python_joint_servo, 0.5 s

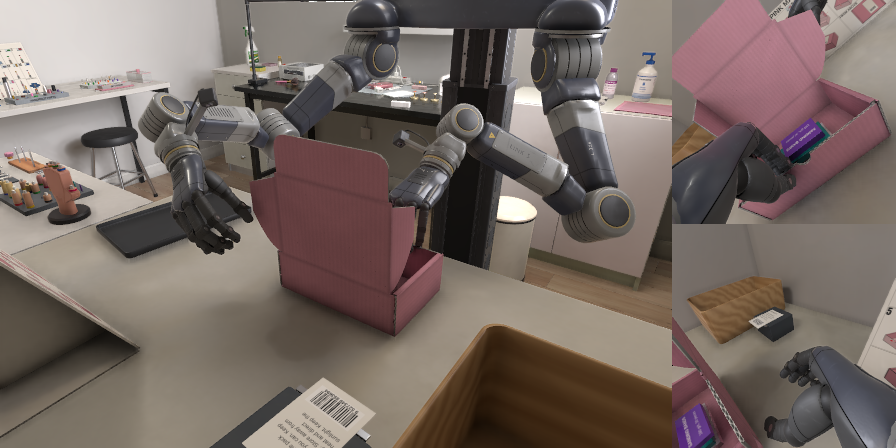R joints 28 63 -32 49 80 -83 -5, 636 -160 919, -28 64 -72, 92 38 -2, 55, tips 16 15 124, 21 84 126, 4 86 125, -13 88 122, -27 90 109. L joints 34 37 -83 120 0 -87 50, 449 33 849, 24 -4 -97, -95 18 -24, 0, tips 15 -39 125, 21 -52 126, 4 -53 125, -12 -51 122, -28 -51 109. Torso joints 492. Base. Camera 1107 312 1242, -76 -47 -45, -52 86 -2
right.servo_j([0.484, 1.105, -0.565, 0.854, 1.388, -1.443, -0.093])
right.gripper.move(0.055)
right.move_thumb(0.016, 0.015, 0.124)
right.move_index(0.021, 0.084, 0.126)
right.move_middle(0.004, 0.086, 0.125)
right.move_ring(-0.013, 0.088, 0.122)
right.move_little(-0.027, 0.090, 0.109)
left.servo_j([0.586, 0.639, -1.440, 2.096, -0.004, -1.517, 0.865])
left.gripper.move(0.000)
left.move_thumb(0.015, -0.039, 0.125)
left.move_index(0.021, -0.052, 0.126)
left.move_middle(0.004, -0.053, 0.125)
left.move_ring(-0.012, -0.051, 0.122)
left.move_little(-0.028, -0.051, 0.109)
torso.move(0.492)
base.move(0.000, 0.000, 0.000)

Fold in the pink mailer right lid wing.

right.servo_j([0.568, 1.000, -0.607, 1.114, 1.386, -1.456, 0.000])
right.gripper.move(0.066)
right.move_thumb(0.015, 0.006, 0.125)
right.move_index(0.021, 0.087, 0.126)
right.move_middle(0.004, 0.088, 0.125)
left.servo_j([0.613, 0.619, -1.469, 2.080, -0.021, -1.483, 0.862])
left.move_thumb(0.019, -0.069, 0.110)
left.move_index(0.020, -0.035, 0.118)
left.move_middle(0.004, -0.047, 0.121)
left.move_ring(-0.012, -0.046, 0.119)
left.move_little(-0.028, -0.048, 0.108)
